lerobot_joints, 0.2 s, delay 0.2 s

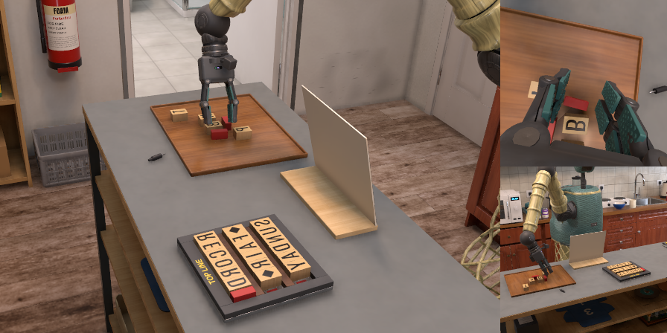R joints 144 25 -38 99 34 -56 39, 603 -621 74, 13 41 -90, 96 -29 0, 49. Torso joints 585. Base. Camera 1303 588 752, -47 -72 -51, -85 53 4
{"j1.pos": 144.0, "j2.pos": 25.5, "j3.pos": -37.9, "j4.pos": 99.2, "j5.pos": 33.6, "j6.pos": -55.8, "j7.pos": 38.7, "grip.pos": 44, "t1.pos": 585.3, "forward.pos": 0.0, "left.pos": 0.0, "turn_left.pos": 0.0}

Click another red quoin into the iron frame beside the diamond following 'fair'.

{"j1.pos": 143.8, "j2.pos": 25.4, "j3.pos": -38.1, "j4.pos": 99.1, "j5.pos": 33.5, "j6.pos": -55.6, "j7.pos": 38.7, "grip.pos": 44, "t1.pos": 585.3, "forward.pos": -0.1, "left.pos": 0.0, "turn_left.pos": 0.0}
